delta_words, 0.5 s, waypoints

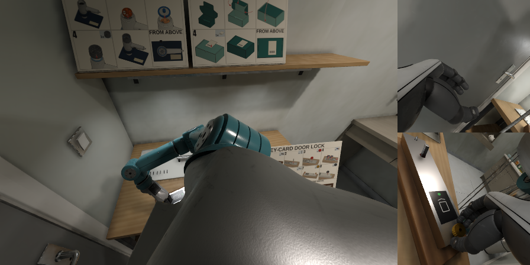R -163 644 262, 0 100 0, 85 0 -53, 29, tips 15 25 124, 24 69 125, 7 69 125. L -158 605 -320, -10 18 98, 99 1 10, 38, tips 15 -20 124, 21 -74 125, 4 -74 125. Base. Head -76 40. Camera 1555, 0 65 76, 100 0 0

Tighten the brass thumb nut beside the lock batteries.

R left 1 down 1 cw 18 close 10t501508499i499494499m499496500 L right 0 open 1t500501500i500500500m500500500 B500500500
